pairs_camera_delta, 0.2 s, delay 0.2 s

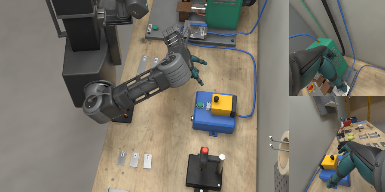R 264 -102 1635, 78 47 41, -22 82 -52, 72, tips 15 -12 123, 15 106 123, 7 43 74, -10 40 66. L 319 -475 1630, 17 60 78, -70 63 -33, 96, tips 15 12 123, 21 -106 124, 4 -106 125, -13 -107 122. Base. Camera 1537, -6 -55 -83

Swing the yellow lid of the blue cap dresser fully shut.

R: position x=-9 y=-4 z=-4 rotation rx=-0.1 ry=+0.0 rz=+0.3 grip=-1 thumb thumb_x=+0 thumb_y=+0 thumb_z=+0 middle middle_x=+0 middle_y=+0 middle_z=+0 ring ring_x=+0 ring_y=+0 ring_z=+0 | L: position x=+0 y=+0 z=+0 | base forward=+0 left=+0 turn_left=+0.0
